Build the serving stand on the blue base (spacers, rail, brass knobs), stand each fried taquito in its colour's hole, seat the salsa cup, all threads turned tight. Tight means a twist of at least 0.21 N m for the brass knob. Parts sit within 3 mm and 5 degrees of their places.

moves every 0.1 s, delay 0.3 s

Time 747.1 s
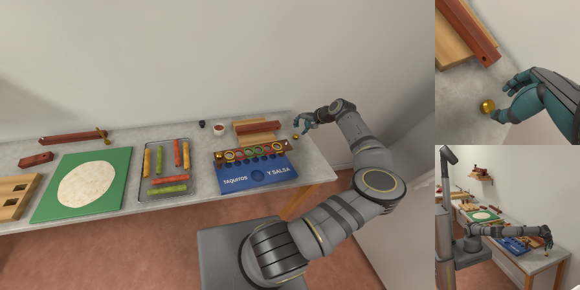C550 R595641389500600500466500594038t513514605i518564606m503565605e590592289 E490550

R499500500
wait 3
Re498494501
Re494486502
Re490479504
Re488478505
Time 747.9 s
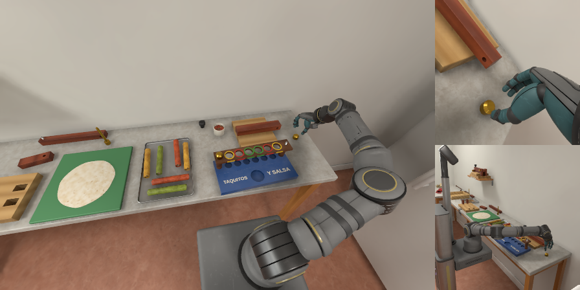C550 R595641389500600500466500594038t513514605i518564606m503565605e590592289 E490550

Re486478506
Re487482506
hold
hold
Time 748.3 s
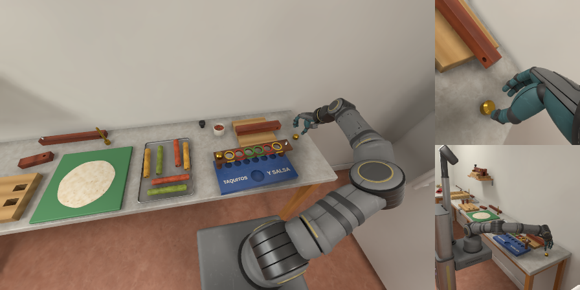C550 R595641389500600500466500594038t513514605i518564606m503565605e587586290 E490550

hold
hold
R500504500
R500510501
R501518501
